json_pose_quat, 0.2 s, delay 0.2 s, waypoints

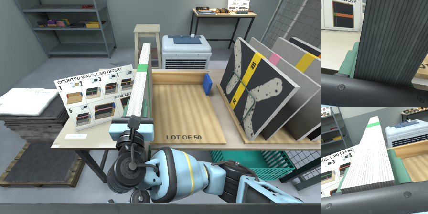R 433 75 370, 100 0 3, 0 -100 -1, 40. L 436 77 82, 100 0 1, 0 -100 -1, 40. Base. Head 0 45. Camera 116 1 673, 71 0 -71, 0 -100 0
{"right": {"position": [0.433, 0.075, 0.370], "rotation": [0.002, -0.695, 0.004, -0.719], "gripper": 0.040}, "left": {"position": [0.436, 0.077, 0.082], "rotation": [0.002, -0.702, 0.003, -0.712], "gripper": 0.040}, "base": [0.000, 0.000, 0.000], "head": [0.001, 0.780]}

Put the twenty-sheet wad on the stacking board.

{"right": {"position": [0.431, 0.069, 0.356], "rotation": [0.008, -0.689, -0.001, -0.725], "gripper": 0.000}, "left": {"position": [0.441, 0.076, 0.079], "rotation": [0.011, -0.698, 0.010, -0.716], "gripper": 0.001}, "head": [-0.001, 0.780]}
